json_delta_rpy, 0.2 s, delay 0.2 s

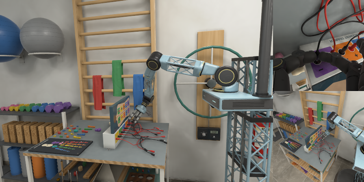R 738 -355 866, 54 35 -77, 0 91 41, 4, tips 0 -17 159, 30 94 176, 0 10 161, -30 94 176. Camera 542 1211 1394, 10 -98 -15, -99 -10 -4

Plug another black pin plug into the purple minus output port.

{"arm": {"position": {"x": 2.4, "y": -0.3, "z": -0.2}, "rotation": {"roll": 0.2, "pitch": 0.1, "yaw": -0.1}, "grip": 0.00, "thumb": {"thumb_x": 0.0, "thumb_y": 1.0, "thumb_z": -0.6}, "middle": {"middle_x": 0.0, "middle_y": -1.5, "middle_z": -1.0}}}
